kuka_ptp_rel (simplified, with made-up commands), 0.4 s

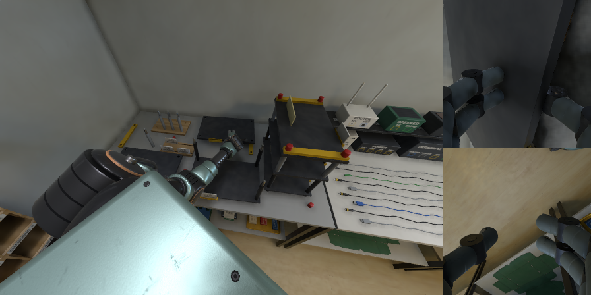R joints -40 12 130 0 -85 -70, 227 -302 812, 9 -15 -98, 21 97 -12, 36, tips 0 -27 145, 12 26 147, -12 26 147. L joints 21 9 62 -30 -48 54, 658 434 836, 57 50 -64, -49 -42 -76, 24, tips 0 21 146, 12 -20 147, -12 -20 146. Torso joints 785. Base. Head 40 50. Camera 111 50 1542, 49 41 -77, 64 -77 0

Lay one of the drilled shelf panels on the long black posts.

R: PTP_REL {A1 0.04, A2 -0.06, A3 -0.02, A4 -0.04, A5 -0.03, A6 -0.05}
R: GRIP(36.3)
L: PTP_REL {A1 0.05, A2 0.00, A3 -0.10, A4 -0.01, A5 0.05, A6 0.02}
L: GRIP(0.0)
L: SET_thumb({thumb_x 0.0, thumb_y -29.4, thumb_z -20.3})
L: SET_index({index_x 0.0, index_y 22.2, index_z -12.1})
L: SET_middle({middle_x 0.0, middle_y 21.6, middle_z -11.7})
